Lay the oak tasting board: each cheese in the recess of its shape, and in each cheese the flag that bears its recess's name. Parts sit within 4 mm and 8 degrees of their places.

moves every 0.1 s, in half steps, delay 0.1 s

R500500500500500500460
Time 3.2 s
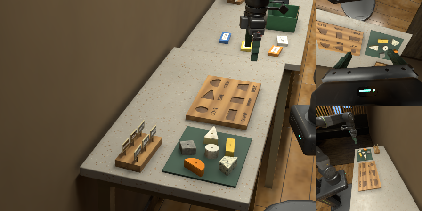C528 R578666654500600500502500400110e662594689

R497504497500500500460
R491512490500500500460
R482528477500504500500
R471546461500508500460
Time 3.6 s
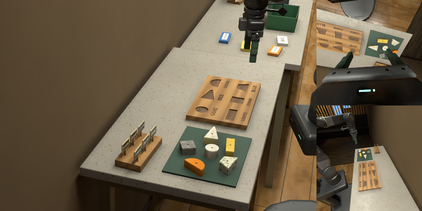C528 R576669651500600500501500400080e659594687

R461560449500516500480
R453570441500524500500
R451574438500532500500
R451574436499534502500
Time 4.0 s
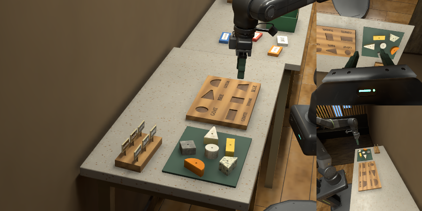C528 R566683639501600501484501401060e646597677

R451574438499536502500
R452574438497536501500
R451574438497536501500
R451574438499536502500
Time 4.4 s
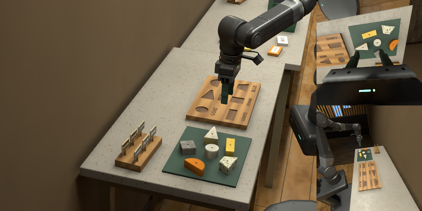C528 R556699625500600500459500409060e631603664

R451574436500536500500
R453574436500534500500
R452572438499534502500
R452572440499532502500
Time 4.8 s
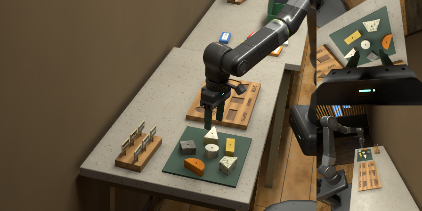C528 R545716611501600501437501423060e617615650

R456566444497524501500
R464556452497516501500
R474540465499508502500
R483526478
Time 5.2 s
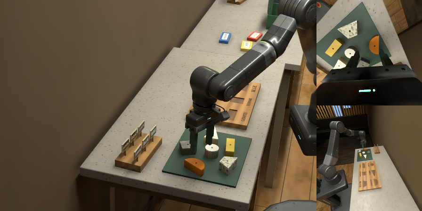C528 R537728601500600501427501432060e608626641

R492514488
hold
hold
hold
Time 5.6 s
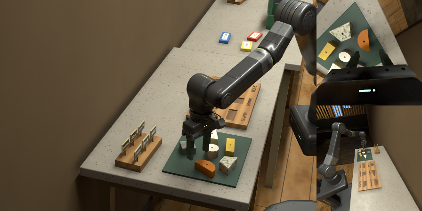C528 R535730599500600500427500432060e606628639

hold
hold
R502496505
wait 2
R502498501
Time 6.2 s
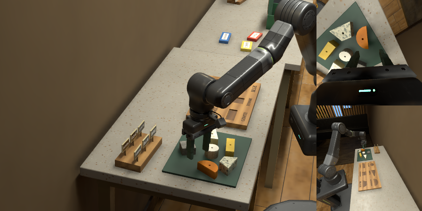C528 R535730599500600500427500432060e607628640

hold
R504498502500502500487
R513498499
R524498495
R539496491498498499500
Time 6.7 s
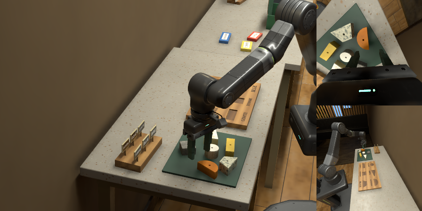C528 R538730598500600501426500432047e608627639

R546496489
R541496491
R526500496
R512498498
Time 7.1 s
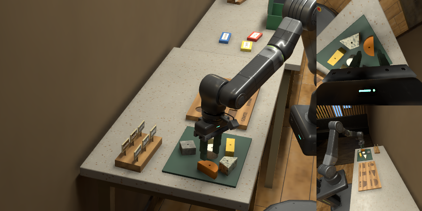C528 R545730596500600500427500432047e612624639

R506498501
hold
hold
R503498514500500500520
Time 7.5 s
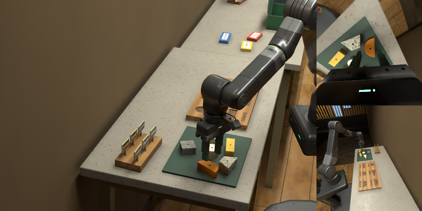C528 R546730596501600500427500432047e613624639

R506498531500498500500
R509498556499494502500
R511498576499492502500
R512496584500492500500
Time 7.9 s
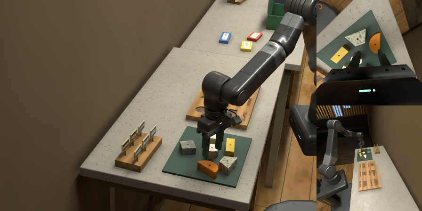C528 R547730607500600500429500429067e614619645

R513498577500492500500
R510500559
R508498538502498501500
R504498517
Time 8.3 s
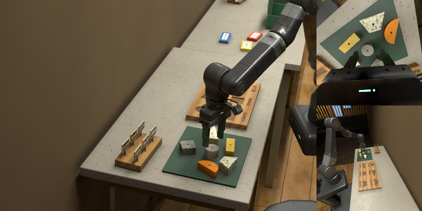C528 R549730619500600500432500427067e615615651

hold
hold
R502512505
R501528507500498500500
R502544505
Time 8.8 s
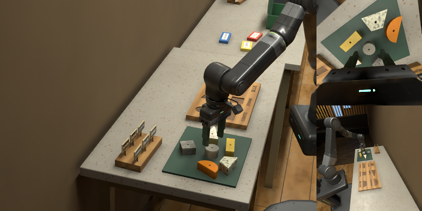C528 R549732620500600500432500426067e614616651

R503548503
R503540503
R501526503
hold
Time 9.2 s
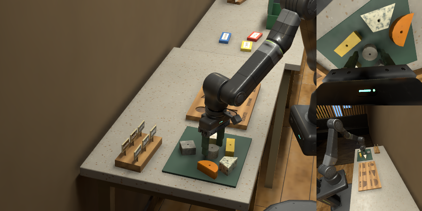C528 R549741620500600500433500426067e611620648

hold
R504498502498500499477
hold
R501498503
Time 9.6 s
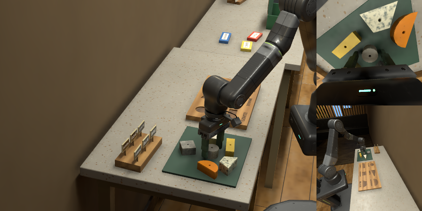C528 R549742620500600500433500426067e610620648

hold
hold
R502498501500500500497
hold
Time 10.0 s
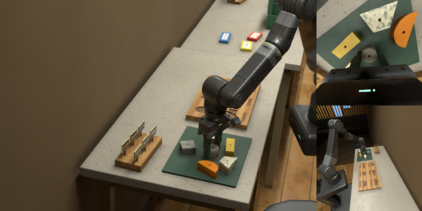C528 R549742620500600500433500426045e610620648

hold
R501498503500500500496
R501498503500500500509
R503498503500500500490
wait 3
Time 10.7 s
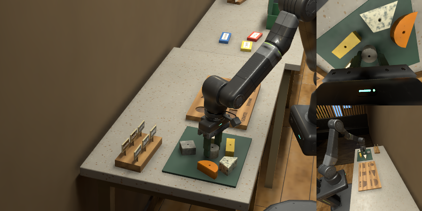C528 R549742620501600500433500426044e610620648

hold
R502486501500500500508
R501470503
R501446503
R502430512
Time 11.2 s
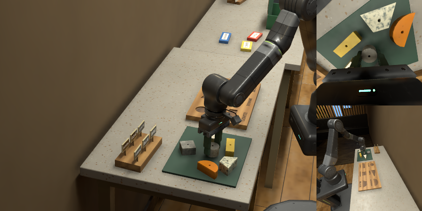C528 R549738620501600500433500426044e613617650

R500432541499502502500
R497446577500504500500
R497468599500506500500
R496488607500506500500
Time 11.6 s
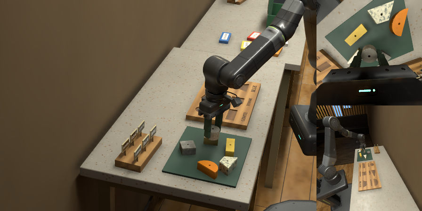C528 R548725631500600499431500427045e618610660

R497496610502508501500
R497498610502508501500
R497498608500508500500
R497498608500506500500
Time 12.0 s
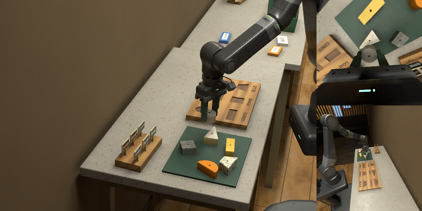C528 R547725654500600500427500431045e618607670

R497498610502506501500
R497500610502508501500
R496506607500508500500
R498514601500506500500
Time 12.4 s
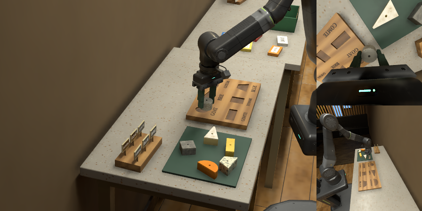C528 R546725677500600499424500435045e616606680

R498528580
R500540556502502501500
R501538529
R502526510
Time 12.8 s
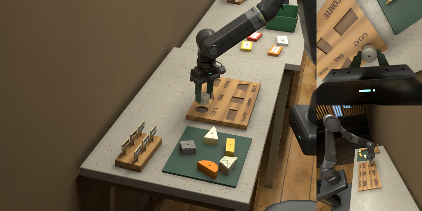C528 R546732693500600499422500437045e611609685

R502514501
hold
hold
hold
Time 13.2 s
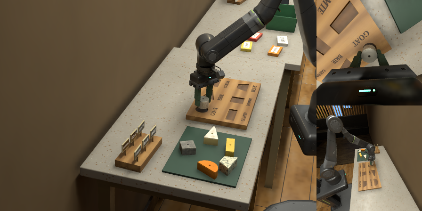C528 R546735693500600500422500437045e610610685

hold
hold
R501498498
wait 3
R501506498
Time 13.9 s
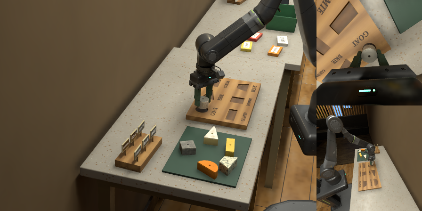C528 R546735693500600500422500437045e610610684

R500512500
R500518500
R502518501
R502514501
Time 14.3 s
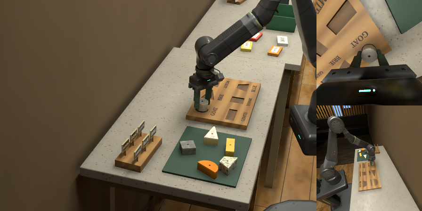C528 R545739693500600500422500437045e607611684

R502508501
R502504501
hold
hold
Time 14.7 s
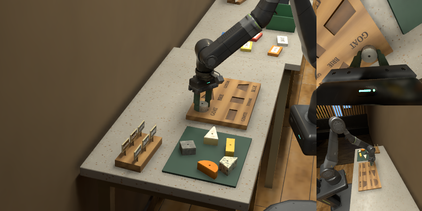C528 R545740693500600500422500437045e606612684

R502500501500500500516
hold
hold
hold
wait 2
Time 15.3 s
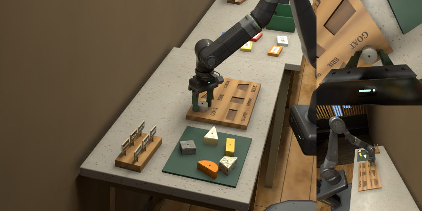C528 R545740693500600500422500437061e606612684

R501484498
R501468498
R504446491500498500500
R507434475500492500500
R513446440500476500500
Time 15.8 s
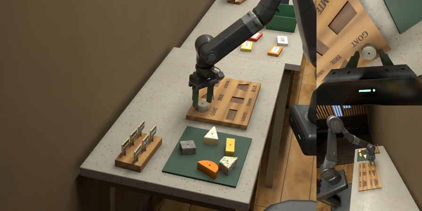C528 R545732692500600500423500436061e613608684

R517468409500460500500
R517488394500442500500
R519500395500430500500
R519504399500426500500
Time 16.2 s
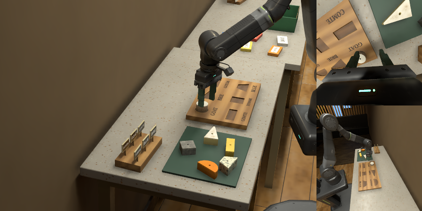C528 R548726672500600500449500414061e618606675

R519504399500426500500
R517504399498426499500
R517504399498426499500
R517504399498426499500
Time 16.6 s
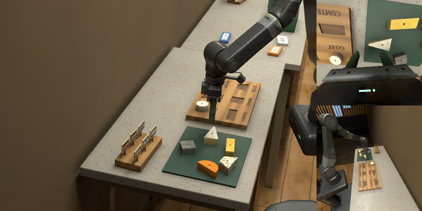C528 R552727651500600500502500400061e619608666

R519504399500426500500
R518504401500426500500
R519504399498428499500
R518504397498430499500
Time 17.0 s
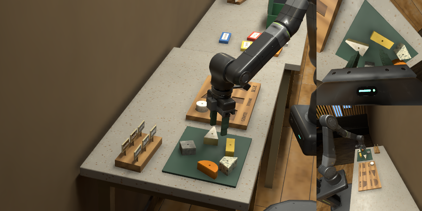C528 R555729629500600501554501416061e620611656

R517504399498434499500
R515502409497452501500
R515502424497472501500
R512502446500486500500
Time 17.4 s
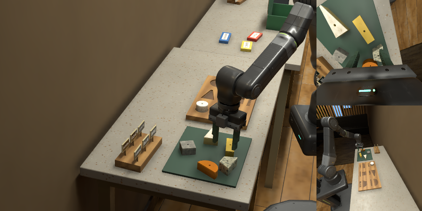C528 R559730608500600500583500445061e621615646

R508500466500494500500
R503498484
hold
hold
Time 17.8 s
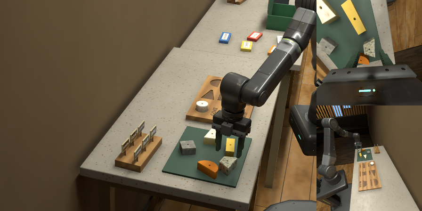C528 R560730601500600500586500449061e621616643

hold
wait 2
R502498505
hold
hold
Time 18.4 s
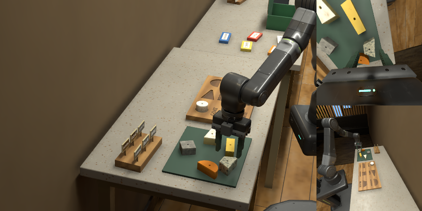C528 R560730601500600500586500448061e621616643

hold
R502512501
R502528501
R502544501
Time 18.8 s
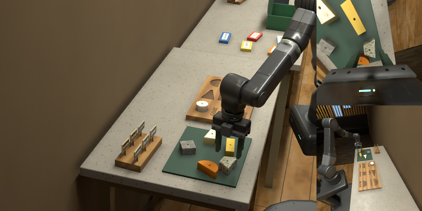C528 R560733601500600500586500448061e620617642

R501548503
R501540503
R501526503
R502512501
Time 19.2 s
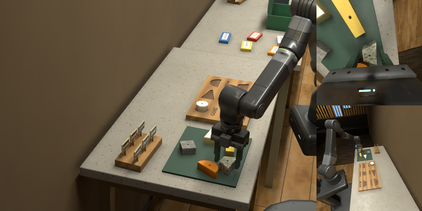C528 R560742601500600500586500448061e617621639

hold
hold
R501496503500500500478
hold
hold
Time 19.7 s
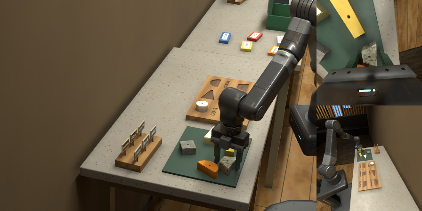C528 R560742601500600500586500448061e617621639

hold
hold
hold
R502486501500500500497
R502470501500500500508
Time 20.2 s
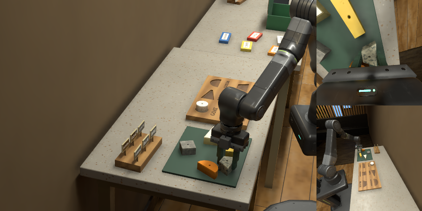C528 R560742602500600500586500448040e617621639

R503446503
R505428513
R511430546
R518448580
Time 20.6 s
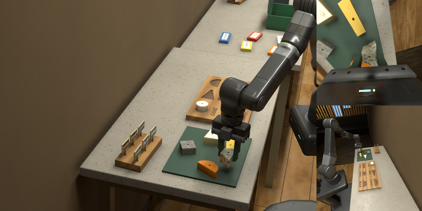C528 R560730603500600500586500448040e622614646

R522470601500498500500
R526486607500496500500
R525496609500494500500
R525498609500494500500
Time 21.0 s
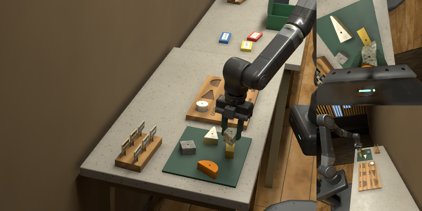C528 R565725624500600500587500450040e628606659

R525498609500494500500
R527498609502494501500
R524498611502494501500
R524498611500494500500
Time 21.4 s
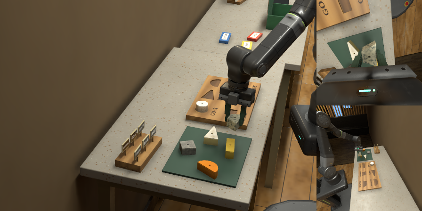C528 R570725647500600500589500454040e633601671

R525498609501494498500
R525498609503492499500
R523500608502492501500
R525500609502494501500
